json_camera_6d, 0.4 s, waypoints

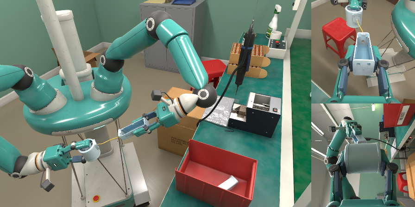R -215 151 654, 97 -24 -1, 19 73 66, 52. L -56 78 655, -86 43 26, -13 -69 71, 29. Camera 696, -5 -79 -61
{"right": {"position": [-0.215, 0.151, 0.654], "rotation": [0.153, 0.639, -0.754, 0.190, 0.730, 0.657], "gripper": 0.052}, "left": {"position": [-0.056, 0.078, 0.655], "rotation": [-0.489, -0.576, -0.655, -0.131, -0.694, 0.708], "gripper": 0.029}}

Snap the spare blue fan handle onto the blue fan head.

{"right": {"position": [-0.215, 0.151, 0.654], "rotation": [0.153, 0.638, -0.754, 0.191, 0.730, 0.656], "gripper": 0.043}, "left": {"position": [-0.065, 0.084, 0.659], "rotation": [-0.490, -0.576, -0.654, -0.131, -0.694, 0.708], "gripper": 0.000}}
